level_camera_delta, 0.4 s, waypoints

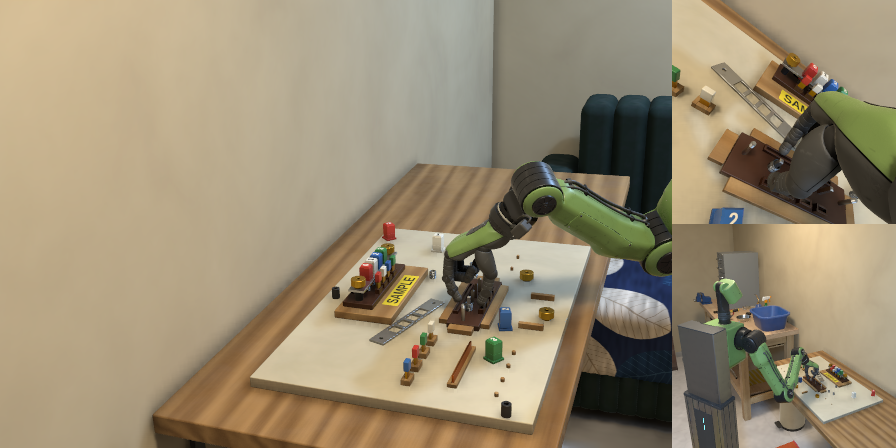R 190 618 1318, 0 100 3, -90 -1 43, 15, tips 15 25 124, 15 65 125, 6 44 73, -10 40 66. Base. Camera 1491, -2 34 94, 100 5 0

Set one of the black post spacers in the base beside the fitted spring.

R500460500502500505497t500504500i500500500m500500500r500501500 B500500500
